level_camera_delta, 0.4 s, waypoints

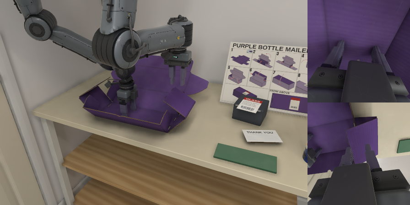R 83 376 872, 0 100 0, 91 0 -41, 32. L -132 552 943, 0 100 0, -42 0 -91, 67. Base. Camera 567, -2 47 88, 100 3 0

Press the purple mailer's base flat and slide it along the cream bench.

R500500501500500500500 L504506522500499501501 B500500500
